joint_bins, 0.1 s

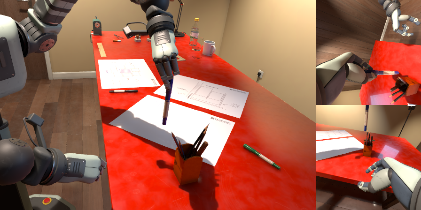R joints 114 31 47 91 5 -26 -28, 535 -32 118, -37 52 -77, 84 53 -5, 19, tips 13 17 104, 12 61 105, 6 36 62, -8 34 56. L joints 146 10 9 76 -18 -34 -53, 633 134 299, 31 9 -95, -49 87 -8, 2, tips 13 -28 105, 13 -50 105, 5 -37 55, -8 -35 49. Torso joints 784. Camera 845 -316 525, -40 77 -50, 87 50 7

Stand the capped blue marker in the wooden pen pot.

129 128 128 129 128 129 128 61 128 128 128 128 128 128 128 128 128 128 128 128 109 131 135 96 123 110 127 1 128 127 127 128 129 127 128 128 127 128 128 127 128
